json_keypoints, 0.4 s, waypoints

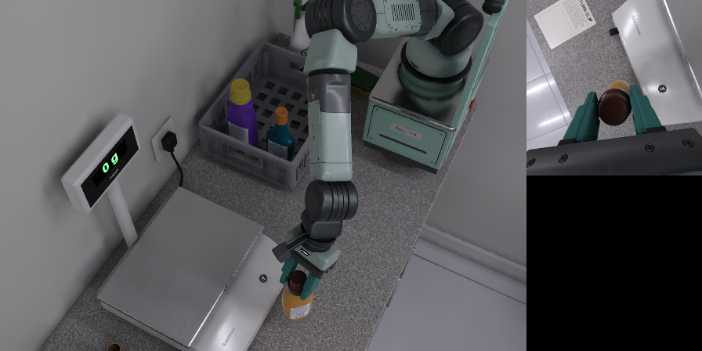R 41 603 191, 9 36 -93, 97 -23 0, 41. Camera -171 1100 1334, 28 -50 -82, -88 -48 -1
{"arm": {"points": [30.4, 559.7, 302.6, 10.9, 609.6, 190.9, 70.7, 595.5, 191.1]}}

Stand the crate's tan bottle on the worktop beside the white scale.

{"arm": {"points": [29.6, 561.2, 271.1, 14.6, 610.3, 159.7, 65.1, 598.5, 159.7]}}
